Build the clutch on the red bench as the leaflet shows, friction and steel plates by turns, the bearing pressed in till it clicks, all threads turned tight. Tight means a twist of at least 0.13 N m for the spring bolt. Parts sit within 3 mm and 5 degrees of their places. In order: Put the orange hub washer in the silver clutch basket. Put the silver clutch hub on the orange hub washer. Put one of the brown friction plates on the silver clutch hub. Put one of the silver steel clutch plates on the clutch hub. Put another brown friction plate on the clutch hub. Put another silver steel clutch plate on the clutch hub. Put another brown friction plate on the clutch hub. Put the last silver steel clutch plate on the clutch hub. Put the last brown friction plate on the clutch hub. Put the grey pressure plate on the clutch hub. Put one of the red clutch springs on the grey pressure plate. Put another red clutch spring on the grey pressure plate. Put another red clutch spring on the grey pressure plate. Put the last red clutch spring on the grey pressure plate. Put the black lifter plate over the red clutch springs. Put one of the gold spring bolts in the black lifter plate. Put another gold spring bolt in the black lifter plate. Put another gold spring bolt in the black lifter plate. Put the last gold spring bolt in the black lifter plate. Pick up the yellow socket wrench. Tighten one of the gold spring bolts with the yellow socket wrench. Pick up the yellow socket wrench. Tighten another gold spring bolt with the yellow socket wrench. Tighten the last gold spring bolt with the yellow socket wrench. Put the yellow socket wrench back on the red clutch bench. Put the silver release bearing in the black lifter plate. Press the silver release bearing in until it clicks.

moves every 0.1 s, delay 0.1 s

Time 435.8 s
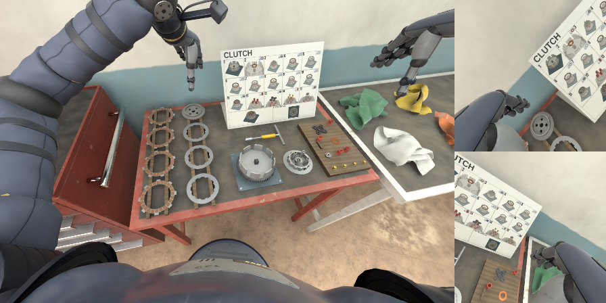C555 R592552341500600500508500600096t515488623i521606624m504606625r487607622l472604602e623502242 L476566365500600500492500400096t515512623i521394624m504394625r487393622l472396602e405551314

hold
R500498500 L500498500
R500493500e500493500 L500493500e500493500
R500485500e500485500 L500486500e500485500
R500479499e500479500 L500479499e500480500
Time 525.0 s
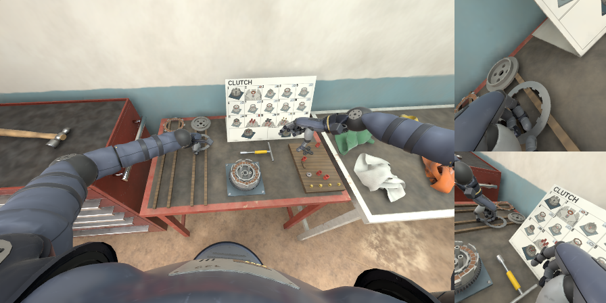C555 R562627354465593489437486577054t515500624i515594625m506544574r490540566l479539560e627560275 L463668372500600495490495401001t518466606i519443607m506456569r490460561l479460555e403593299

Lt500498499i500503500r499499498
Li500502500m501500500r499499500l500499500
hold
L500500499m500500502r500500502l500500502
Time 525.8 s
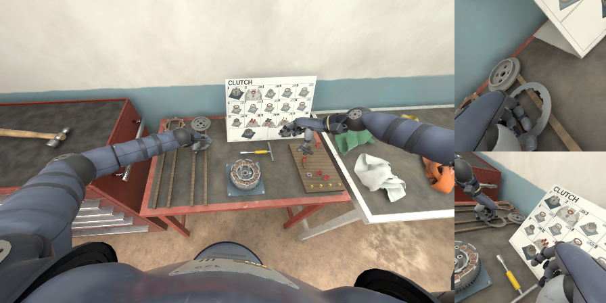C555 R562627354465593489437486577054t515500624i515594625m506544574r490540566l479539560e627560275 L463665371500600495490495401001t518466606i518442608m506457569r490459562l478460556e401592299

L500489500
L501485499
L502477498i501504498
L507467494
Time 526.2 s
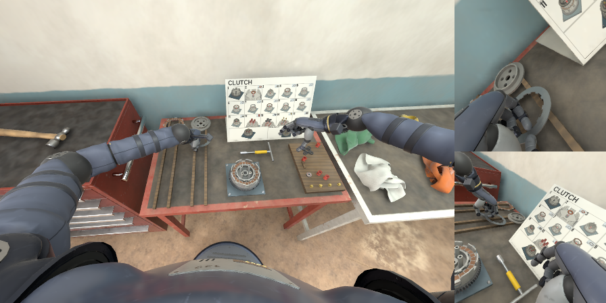C555 R562627354465593489437486577054t515500624i515594625m506544574r490540566l479539560e627560275 L464657371500600495490495401001t518465605i518442609m506457570r490459562l479460556e400589299

L514459487500499500500e495486505
L523462479500498500500e500490506
L532472471501497500500e508498507
L538485465501496500500e516507507
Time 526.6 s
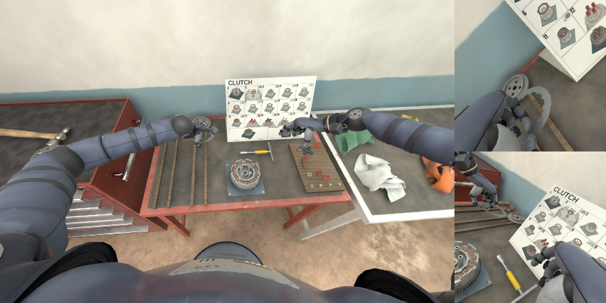C555 R562627354465593489437486577054t515500624i515594625m506544574r490540566l479539560e627560275 L473643363500600496493496400001t518465605i518442609m506457570r490459562l479460556e400586302

L540495463501496500500t500500501i500504497e522513507
L541500462501496500500e527515508
L542501462501496500500
L542501463501496500500
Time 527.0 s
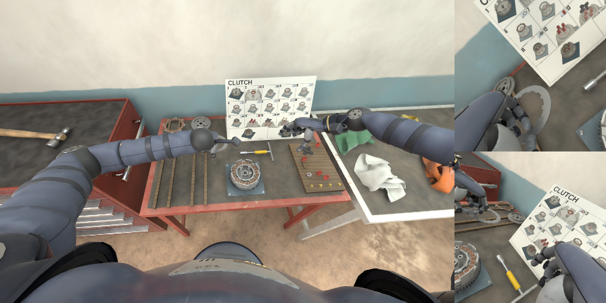C555 R562627354465593489437486577054t515500624i515594625m506544574r490540566l479539560e627560275 L492642345500600498500498400001t518466606i518442608m506457570r490459562l479460556e410592305

L541501462501496500500
L540501462501496501500
L539501464501496501500e543515502
L535502469501496500500e539512500
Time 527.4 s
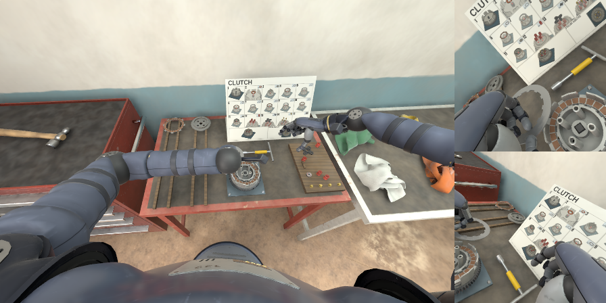C555 R562627354465593489437486577054t515500624i515594625m506544574r490540566l479539560e627560275 L507643331500600499505499400001t518466606i518442608m506457570r490459562l479460556e428600306

L527505475e531511498
L520507480500499500500e523510496
L516508484e519508496
L512506489
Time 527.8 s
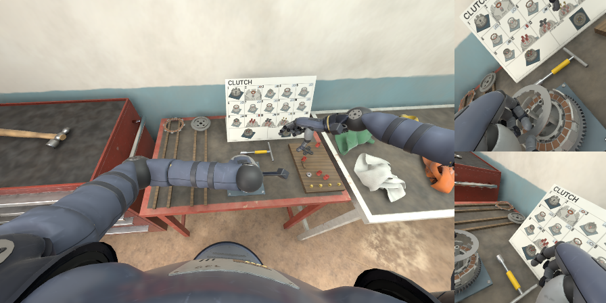C555 R562627354465593489437486577054t515500624i515594625m506544574r490540566l479539560e627560275 L517645322500600500508500400001t518466606i518442608m506457570r490459562l479460556e439604304

hold
hold
hold
hold
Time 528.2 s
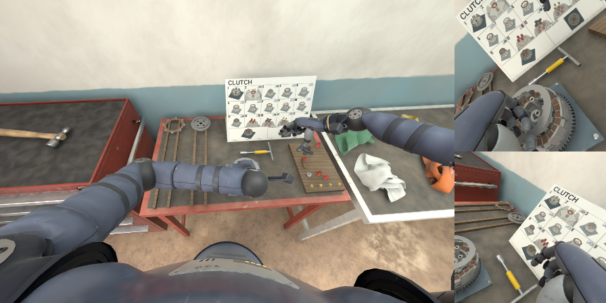C555 R562627354465593489437486577054t515500624i515594625m506544574r490540566l479539560e627560275 L519646321500600500507500400001t518466606i518442608m506457570r490459562l479460556e440605304

L500500500
L501503500
L501510501499501499500
L500513501498502499500
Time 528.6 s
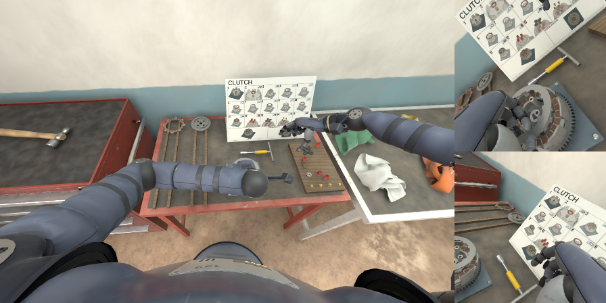C555 R562627354465593489437486577054t515500624i515594625m506544574r490540566l479539560e627560275 L519648321501600499507499400001t518466606i518442608m506457570r490459562l479460556e440605304

L499511501
L500508501
L500507500
L500505499
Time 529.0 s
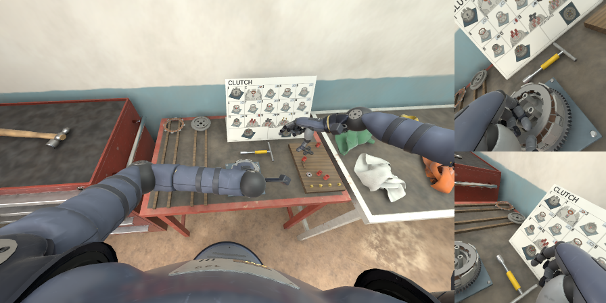C555 R562627354465593489437486577054t515500624i515594625m506544574r490540566l479539560e627560275 L519652321501600498506498400001t518466606i518442608m506457570r490459562l479460556e439606302

hold
hold
Li500502499
L500501500t500500501i500501500
Lt500502500i500498500
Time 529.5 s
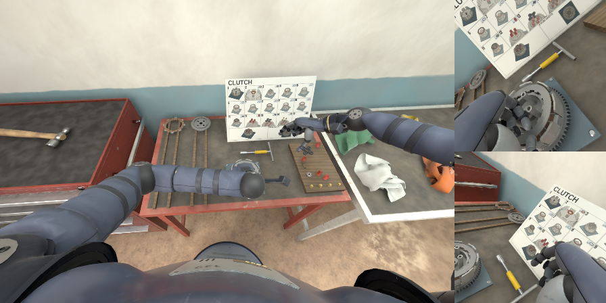C555 R562627354465593489437486577054t515500624i515594625m506544574r490540566l479539560e627560275 L519653321501600498506498400001t518466606i518442609m506457570r490459562l479460556e439607302

Lt500504501i500497500
Lt500504500i499496499
Lt500507500i499491499m500500501r500500501l500500501
Lm500500503r500500502l500500502
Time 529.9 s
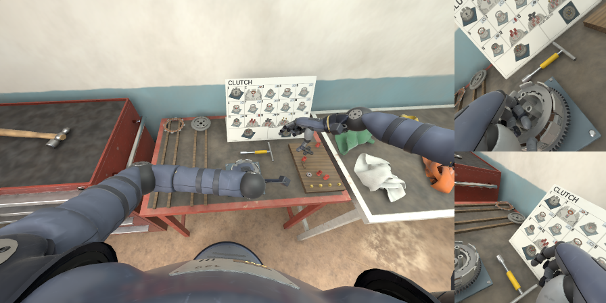C555 R562627354465593489437486577054t515500624i515594625m506544574r490540566l479539560e627560275 L519653321501600498506498400007t518470606i518438608m506457570r490459562l479460556e439607302

Lt499503500
Li500499500m500500504r500500502
Lm500499504r500500502l500500501
Lm500499504
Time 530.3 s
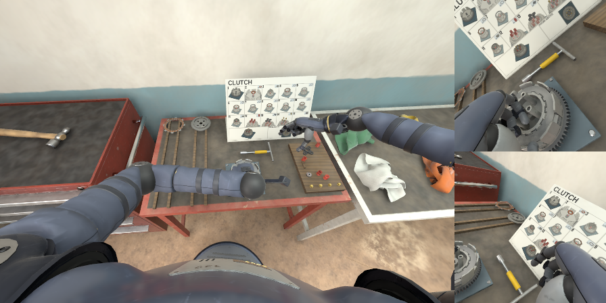C555 R562627354465593489437486577054t515500624i515594625m506544574r490540566l479539560e627560275 L519653321501600498506498400015t517474606i517431608m506457573r490459564l478460558e439607302

hold
L499494501
L499483501
L491478508m500500499
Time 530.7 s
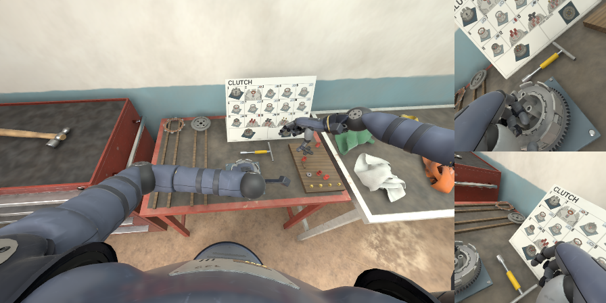C555 R562627354465593489437486577054t515500624i515594625m506544574r490540566l479539560e627560275 L519651321501600498506498400015t517474606i517431608m506456576r490459565l478460559e439606303

L477482519e477485509
L466490529m500500498
L460497533500501500500
L459502534
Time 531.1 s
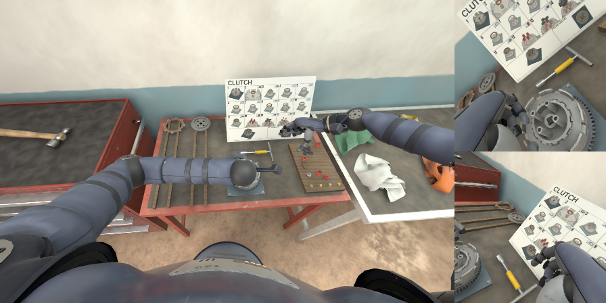C555 R562627354465593489437486577054t515500624i515594625m506544574r490540566l479539560e627560275 L508645330501600498506498400015t517474606i517432608m506456575r490459565l478460559e426600305

L459503534e461485497
L460503534501500500500e464484496
L460503534e466485494
L459503534500501500500e469486493
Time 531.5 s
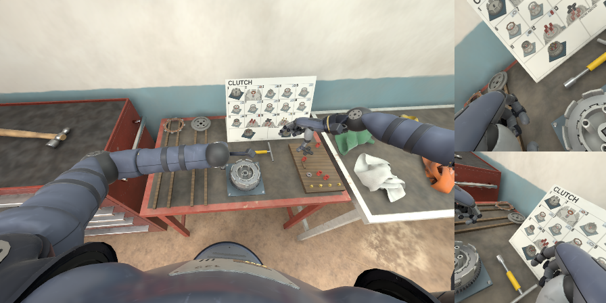C555 R562627354465593489437486577054t515500624i515594625m506544574r490540566l479539560e627560275 L491646345501600499505499400015t517474606i517432608m506456574r490459565l478460559e410594303

L459503534e472486493
L459503534501500500500e476487493
L459503534501500500500
L459503534
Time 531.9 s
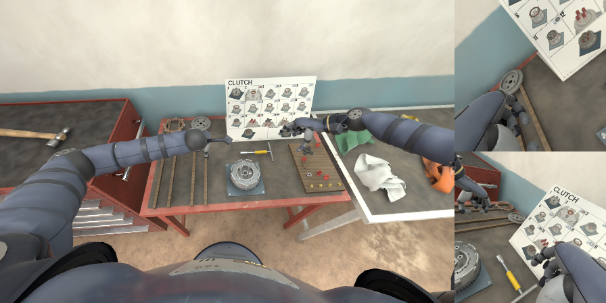C555 R562627354465593489437486577054t515500624i515594625m506544574r490540566l479539560e627560275 L473647359500600499504499400015t517474606i517432608m506456574r490459565l478460559e400588300

L460503534501501500500
L460503534
L459503533
L459503534e494491500
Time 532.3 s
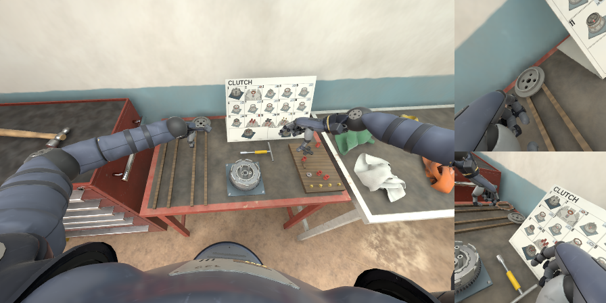C555 R562627354465593489437486577054t515500624i515594625m506544574r490540566l479539560e627560275 L456649374500600499503499400015t517474606i517432608m506456574r490459565l478460559e395585298

L460505534e497491502
L462508532e501494504
L464511529
L467514527
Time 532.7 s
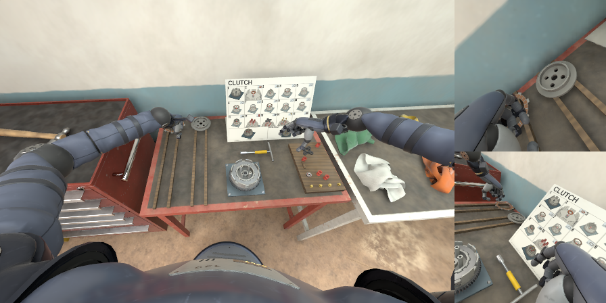C555 R562627354465593489437486577054t515500624i515594625m506544574r490540566l479539560e627560275 L437652390500600499503499400015t517474606i517432608m506456574r490459565l478460559e395582300

L470516526501501500500
L475516522
L480514517
L487509511
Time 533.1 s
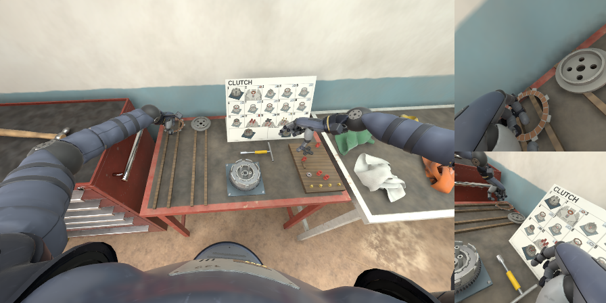C555 R562627354465593489437486577054t515500624i515594625m506544574r490540566l479539560e627560275 L427658398501600499502499400015t517474606i517432608m506456574r490459565l478460559e401584303

hold
hold
hold
hold
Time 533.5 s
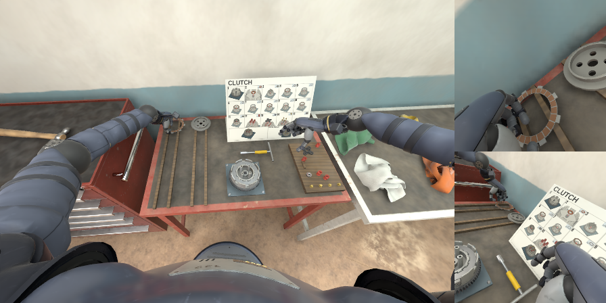C555 R562627354465593489437486577054t515500624i515594625m506544574r490540566l479539560e627560275 L425660400501600500502500400015t517474606i517432608m506456574r490459565l478460559e402585304

L500510500500499501500
L500518499
L500519499
L499514500
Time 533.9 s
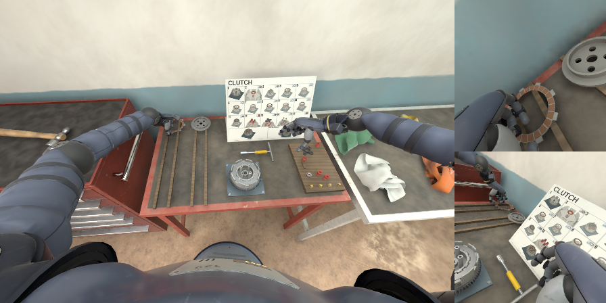C555 R562627354465593489437486577054t515500624i515594625m506544574r490540566l479539560e627560275 L425665400500600500503500400015t517474606i517432608m506456574r490459565l478460559e404587304

L500508500
hold
hold
hold
Lt501495500i501505500
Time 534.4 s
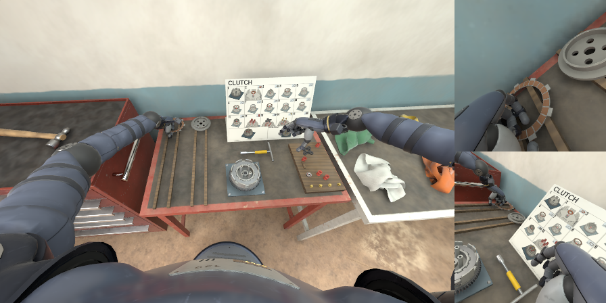C555 R562627354465593489437486577054t515500624i515594625m506544574r490540566l479539560e627560275 L425668400500600500503500400015t517474606i517432608m506456574r490459565l478460559e406588304

hold
Li500505500
Li500505500
Li500505500
